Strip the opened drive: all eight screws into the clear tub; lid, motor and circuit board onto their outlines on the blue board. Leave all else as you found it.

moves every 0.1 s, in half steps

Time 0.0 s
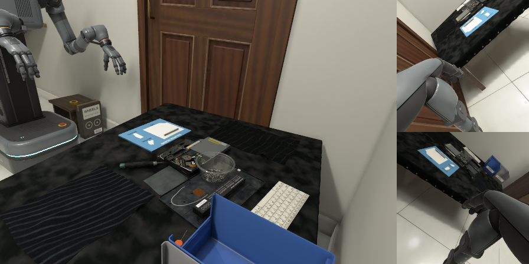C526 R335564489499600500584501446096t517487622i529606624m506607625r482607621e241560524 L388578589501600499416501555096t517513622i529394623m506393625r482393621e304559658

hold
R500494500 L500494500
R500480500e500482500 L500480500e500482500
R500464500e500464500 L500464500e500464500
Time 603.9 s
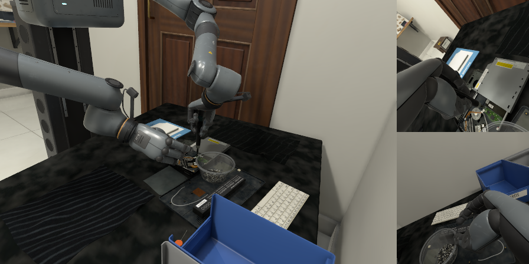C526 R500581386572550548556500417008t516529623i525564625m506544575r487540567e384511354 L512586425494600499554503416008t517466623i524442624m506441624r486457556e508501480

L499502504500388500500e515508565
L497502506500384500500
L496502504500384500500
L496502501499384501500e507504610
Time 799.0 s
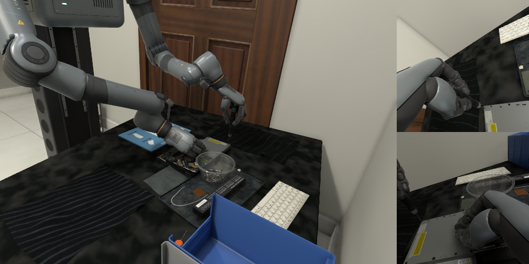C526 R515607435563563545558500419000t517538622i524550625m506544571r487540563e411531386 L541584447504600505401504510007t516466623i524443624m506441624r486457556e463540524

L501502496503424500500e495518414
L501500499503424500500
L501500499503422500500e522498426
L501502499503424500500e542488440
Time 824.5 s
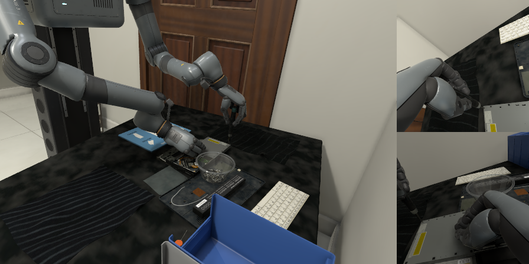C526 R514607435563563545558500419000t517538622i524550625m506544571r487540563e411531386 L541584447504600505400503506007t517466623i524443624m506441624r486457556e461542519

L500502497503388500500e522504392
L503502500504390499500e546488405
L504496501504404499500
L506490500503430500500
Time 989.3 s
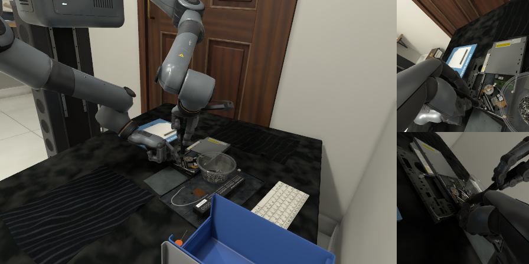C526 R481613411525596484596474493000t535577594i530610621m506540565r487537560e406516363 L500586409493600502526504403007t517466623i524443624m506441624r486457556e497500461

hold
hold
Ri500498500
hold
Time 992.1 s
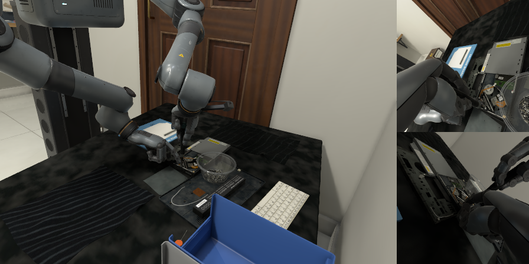C526 R481613411525596484596474493000t535577594i530610620m506540565r487537560e406516363 L500586409493600502526504403007t517466623i524443624m506441624r486457556e497500460

hold
L499502501500482500500
L500504503500460500500
Ri500498501 L501504504500440500500t505464481
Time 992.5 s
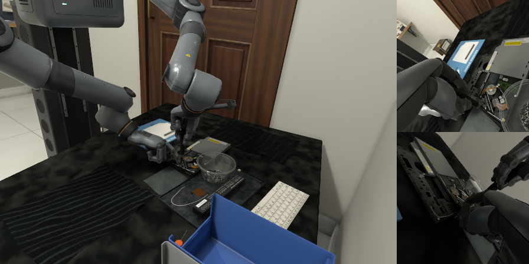C526 R480613411525596484596474493000t535577594i530610620m506540565r487537560e406516363 L499586409493600501539504408007t517466623i524443624m506441624r486457556e497501462

L499502504500428500500
L499502504500422500500e527504544
L499502504500420500500
L497502503500422500500
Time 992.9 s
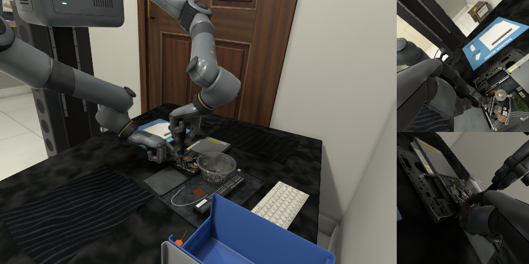C526 R481613411525596484596474493000t535577594i529610621m506540565r487537560e406516363 L499586409494600497587504450007t516466623i524443624m506441624r486457556e503502471

L497502503500422500500
L497502503500422500500e526508579
L497502503500420500500
L496502501500420500500
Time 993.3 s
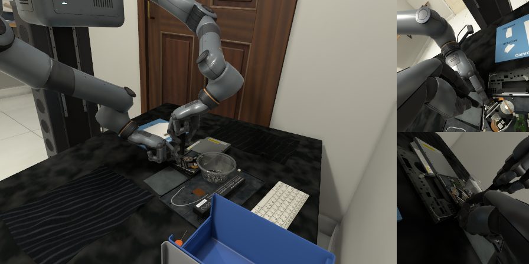C526 R481613411525596484596474493000t535577594i530610621m506540565r487537560e406516363 L498586410497600494600503507007t516466623i524443624m506441624r486457556e508504488

L496500501500422500500e513500583
L494500500500422500500
L496500499500420500500
L496500499499426499500
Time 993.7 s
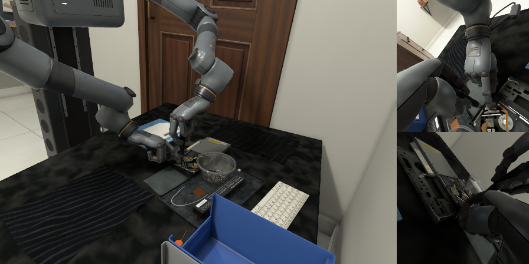C526 R481613411525596484596474493000t535577594i530610621m506540565r487537560e406516363 L497586409501600494579503562007t516466623i524443624m506441624r486457556e510504505

L496500499499432499500
L496500499499438499500
L497500497499442499500
L499500499499444499500
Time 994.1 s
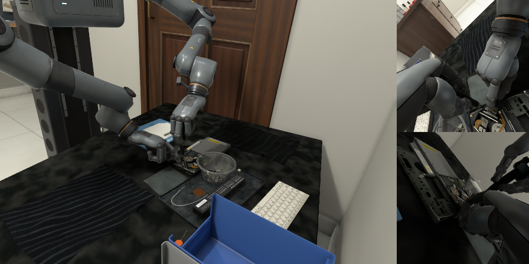C526 R481613411525596484596474493000t535577594i530610621m506540565r487537560e406516363 L497586409504600495543503590007t516466623i524443624m506441624r486457556e509505515

L501500499499444499500
L500500500499436499500
L500500500499428499500
Ri500499501 L500500497500424497500
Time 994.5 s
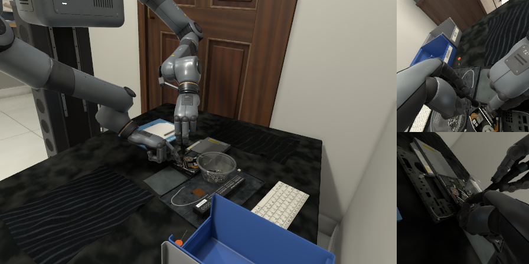C526 R481613411525596484596474493000t535577594i530610621m506540565r487537560e406516363 L497585409506600497494504600007t516466623i524443624m506441624r486457556e498519523

L499500496500422497500
L499500496500420497500
Ri500499500 L499500496500420497500
L499500496503422497500
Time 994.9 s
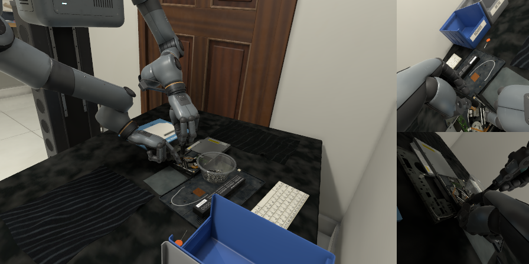C526 R481613411525596484596474493000t535577594i530611621m506540565r487537560e406516363 L497585408507600500439504579007t516466623i524443624m506441624r486457556e479535519

L499498496503424497500
L499492496500434497500
Ri500498501 L499486499500456497500
L501488501501514499500
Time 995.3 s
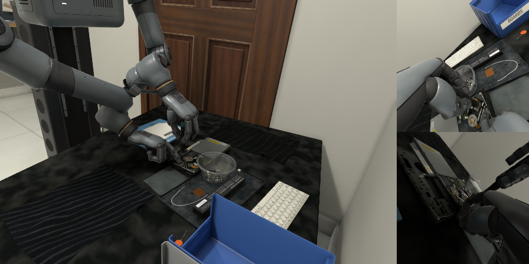C526 R480613411525596484596474493000t535577594i530611620m506540565r487537560e406516363 L497583407507600503414504551007t516466623i524443624m506441624r486457556e467541509

L503496506503570500500e557472556
Ri500497501 L501498507501594501500
L501496504499600501500e594436561
L503496503499600501500
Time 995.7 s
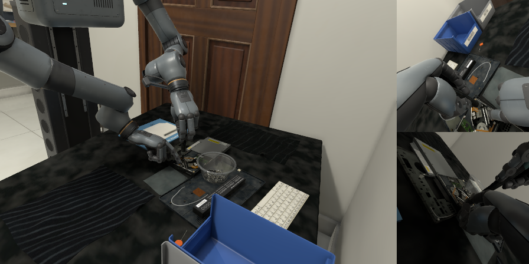C526 R481613411525595484596474493000t535577594i530610621m506540565r487537560e406516363 L498583408508600499466504594007t516466623i524443624m506441624r486457556e482532521

L504496504500600503500
L504494501500592503500
L504494499497582503500
L500494497497580503500
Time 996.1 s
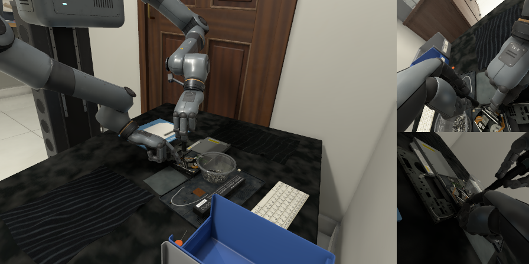C526 R481613411525596484596474493000t535577594i530610621m506540565r487537560e406516363 L498583409505600494531504595007t516466623i524443624m506441624r486457556e503513521

Ri500498500 L494492497500582503500
L491494497501584501500
L497498500500586503500
Ri500497501 L507500504499586504500
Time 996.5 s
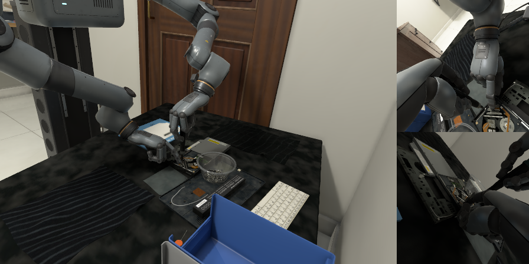C526 R481613411525596484596474493000t535577594i530610620m506540565r487537560e406516363 L498583409501600493581503559007t516466623i524443624m506441624r486457556e512501508

Ri500496501 L507498504497558503500
Ri500496502 L501498501499524501500
Ri500496502 L499498501
Ri500496502
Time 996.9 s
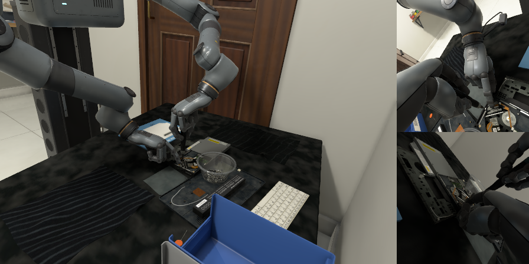C526 R481613411525596484596474493000t535577594i529609621m506540565r487537560e406516363 L498582410499600492590504543007t516466623i524443624m506441624r486457556e511502502

Ri500498501
hold
R500500500
R499500501
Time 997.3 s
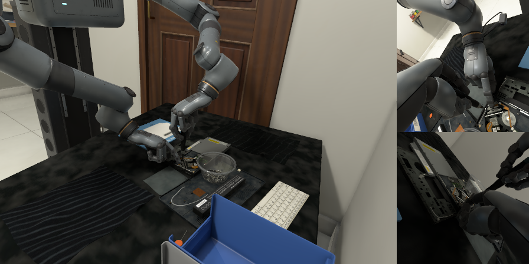C526 R481613411525596484596474493000t535577594i529609621m506540565r487537560e406516363 L498582410499600492590504544007t516466623i524443624m506441624r486457556e511502502

R497500500
R496500501
hold
R497500503i500498501
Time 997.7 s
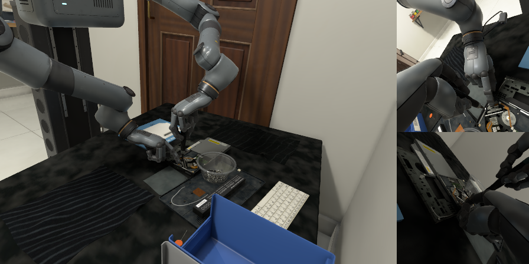C526 R480613411525596484596474493000t535577594i529610621m506540565r487537560e405516363 L498582410499600492590504544007t516466623i524443624m506441624r486457556e511502502

R499500501
hold
Ri500499500
hold
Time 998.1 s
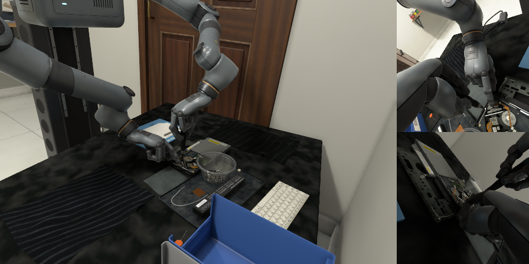C526 R480612412525596484596474493000t535577594i529609621m506540565r487537560e405516362 L498582410499600492590504544007t516466623i524443624m506441624r486457556e511502502

hold
hold
hold
hold
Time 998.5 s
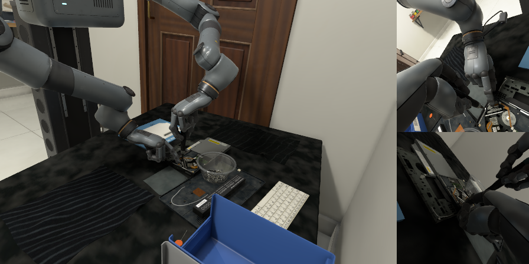C526 R480612412525596484596474493000t535577594i529609621m506540565r487537560e405516362 L498582410499600492590504544007t516466623i524443624m506441624r486457556e511502502

Lt504464482
Ri501500500
hold
hold
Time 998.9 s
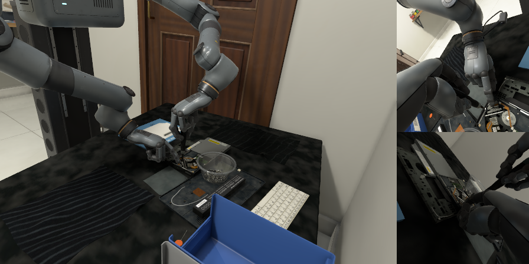C526 R480612412525596484596474493000t535577594i529610621m506540565r487537560e405516362 L498582410499600492590504544007t516466623i524443624m506441624r486457556e511502502

hold
R500498500
hold
hold
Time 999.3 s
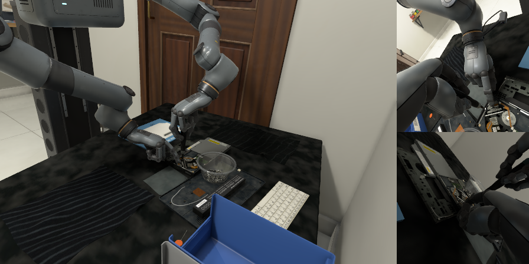C526 R480612412525596484596474493000t535577594i529610621m506540565r487537560e405515362 L498582410499600492590504544007t516466623i524443624m506441624r486457556e511502502

hold
hold
hold
hold
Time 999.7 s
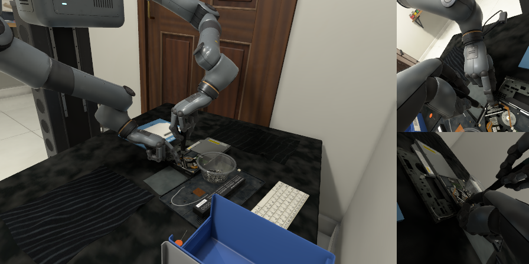C526 R480612412525596484596474493000t535577594i529610621m506540565r487537560e405515362 L498582410499600492590504544007t516466623i524443624m506441624r486457556e511502502

hold
hold
hold
hold
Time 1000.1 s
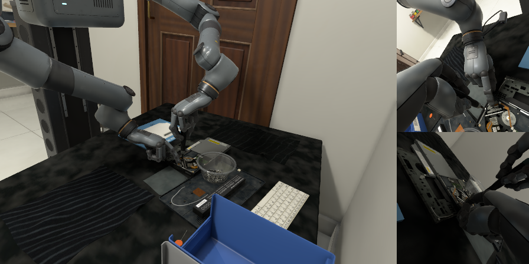C526 R480612412525596484596474493000t535577594i529610621m506540565r487537560e405515362 L498582410499600492590504544007t516466623i524443624m506441624r486457556e511502502

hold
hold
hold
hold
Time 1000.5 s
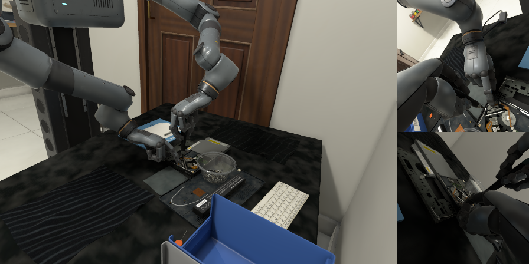C526 R480612412525596484596474493000t535577594i529610621m506540565r487537560e405515362 L498582410499600492590504544007t516466623i524443624m506441624r486457556e511502502

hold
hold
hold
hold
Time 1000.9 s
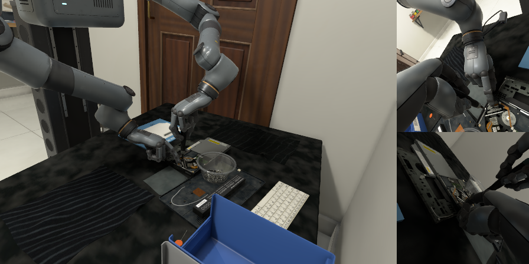C526 R480612412525596484596474493000t535577594i529610621m506540565r487537560e405515362 L498582410499600492590504544007t516466623i524443624m506441624r486457556e511502502

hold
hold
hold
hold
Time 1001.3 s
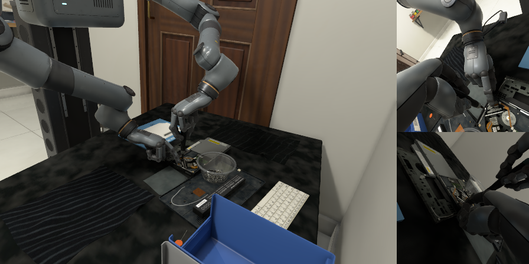C526 R480612412525596484596474493000t535577594i529610621m506540565r487537560e405515362 L498582410499600492590504544007t516466623i524443624m506441624r486457556e511502502

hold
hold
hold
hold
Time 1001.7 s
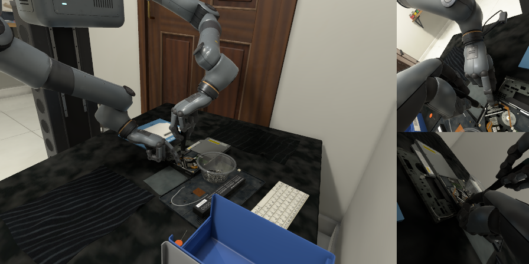C526 R480612412525596484596474493000t535577594i529610621m506540565r487537560e405515362 L498582410499600492590504544007t516466623i524443624m506441624r486457556e511502502

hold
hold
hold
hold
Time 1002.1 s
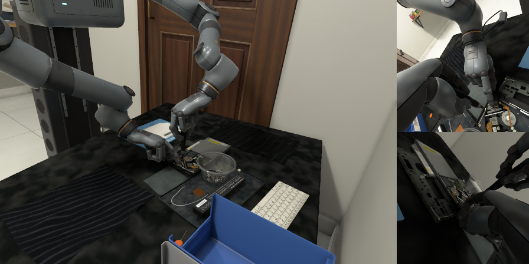C526 R480612412525596484596474493000t535577594i529610621m506540565r487537560e405515362 L498582410499600492590504544007t516466623i524443624m506441624r486457556e511502502

Lt506464482
hold
hold
hold
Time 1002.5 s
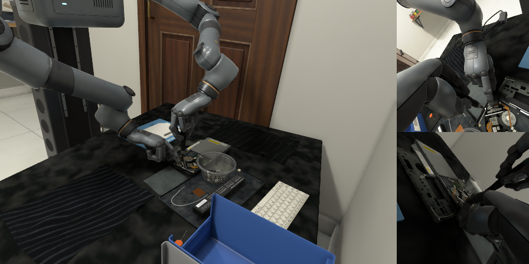C526 R480612412525596484596474493000t535577594i529610621m506540565r487537560e405515362 L498582410499600492590504544007t516466623i524443624m506441624r486457556e511502502

hold
hold
hold
R500498500
